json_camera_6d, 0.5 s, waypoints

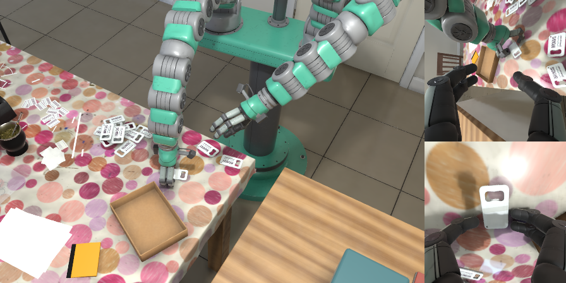R -132 104 1387, -1 65 76, -13 75 -65, 49, tips 0 -34 131, 12 32 131, -12 32 131. L 29 -25 1226, -76 57 31, 42 7 90, 62, tips 0 40 145, 12 -39 146, -12 -39 146. Camera 1879, 0 -65 -76
{"right": {"position": [-0.132, 0.104, 1.387], "rotation": [0.991, 0.105, -0.080, -0.132, 0.751, -0.648], "gripper": 0.049, "thumb": [0.000, -0.034, 0.131], "index": [0.012, 0.032, 0.131], "middle": [-0.012, 0.032, 0.131]}, "left": {"position": [0.029, -0.025, 1.226], "rotation": [-0.494, -0.818, 0.295, 0.423, 0.070, 0.903], "gripper": 0.062, "thumb": [0.000, 0.040, 0.145], "index": [0.012, -0.039, 0.146], "middle": [-0.012, -0.039, 0.146]}}

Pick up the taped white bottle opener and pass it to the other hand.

{"right": {"position": [-0.132, 0.107, 1.390], "rotation": [0.991, 0.104, -0.080, -0.131, 0.751, -0.647], "gripper": 0.040, "thumb": [0.000, -0.029, 0.130], "index": [0.012, 0.027, 0.131], "middle": [-0.012, 0.027, 0.131]}, "left": {"position": [0.028, -0.028, 1.222], "rotation": [-0.494, -0.818, 0.295, 0.423, 0.071, 0.903], "gripper": 0.062, "thumb": [0.000, 0.041, 0.145], "index": [0.012, -0.039, 0.146], "middle": [-0.012, -0.039, 0.146]}}
